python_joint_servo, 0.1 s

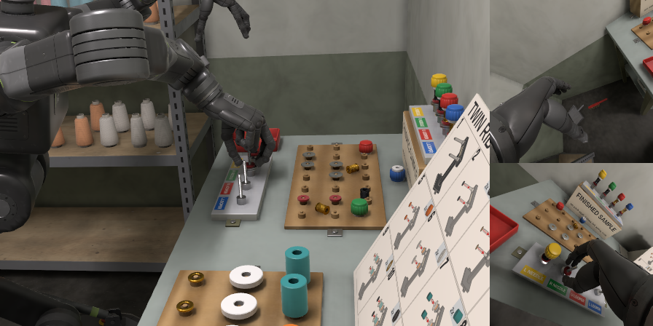R joints 125 49 -121 131 -125 76 -77, 468 -199 47, 3 -1 -100, 97 -25 3, 24, tips 15 27 124, 24 65 125, 6 67 125, -11 43 56, -22 42 51. L joints 96 61 -55 122 73 -99 55, 468 252 196, 0 0 -100, -100 0 0, 96, tips 15 12 123, 21 -106 124, 4 -106 125, -13 -107 122, -28 -104 102. Torso joints 177. Base. Camera 363 -1309 508, 8 92 -39, 99 -12 -7
right.servo_j([2.181, 0.858, -2.106, 2.285, -2.183, 1.329, -1.348])
right.gripper.move(0.024)
right.move_thumb(0.015, 0.027, 0.124)
right.move_index(0.024, 0.065, 0.125)
right.move_middle(0.006, 0.067, 0.125)
right.move_ring(-0.011, 0.043, 0.056)
right.move_little(-0.022, 0.042, 0.051)
left.servo_j([1.671, 1.057, -0.954, 2.138, 1.276, -1.719, 0.954])
left.gripper.move(0.096)
left.move_thumb(0.015, 0.012, 0.123)
left.move_index(0.021, -0.106, 0.124)
left.move_middle(0.004, -0.106, 0.125)
left.move_ring(-0.013, -0.107, 0.122)
left.move_little(-0.028, -0.104, 0.102)
torso.move(0.177)
base.move(0.000, 0.000, 0.000)

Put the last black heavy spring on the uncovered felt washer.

right.servo_j([2.260, 0.857, -2.089, 2.281, -2.088, 1.343, -1.384])
right.gripper.move(0.026)
right.move_index(0.024, 0.067, 0.125)
right.move_ring(-0.010, 0.041, 0.061)
right.move_little(-0.022, 0.041, 0.055)
left.servo_j([1.670, 1.059, -0.954, 2.139, 1.276, -1.718, 0.954])
